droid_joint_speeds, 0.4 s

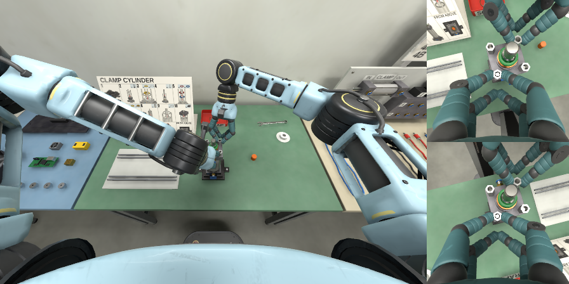R joints 85 14 -89 67 110 -99 -22, 456 -27 189, -44 11 -89, 24 97 0, 7, tips 18 -12 130, 19 11 130, -19 6 128, -19 -5 128. L joints 114 24 -115 135 -113 68 13, 370 27 188, 44 -11 -89, -24 -97 0, 7, tips 19 11 129, 19 -12 130, -19 -6 128, -19 5 128. Torso joints 780. Base. Head 0 54. Camera 128 0 620, 58 0 -81, 0 -100 0

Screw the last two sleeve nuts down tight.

[-0.07, 0.85, 0.04, 1.11, -0.11, 0.91, 1.91, 1.00, 0.000, 0.000, 0.000, 0.000, -0.003, 0.000, 0.000, 0.000, 0.000, 0.000, 0.000, 0.000, 0.14, 0.68, -0.34, -0.12, 0.62, -1.03, -2.85, 1.00, 0.000, 0.000, 0.000, 0.000, 0.003, -0.003, 0.000, 0.000, 0.000, 0.000, -0.004, -0.001, 0.001, 0.000, 0.000, 0.000, 0.00, 0.00]
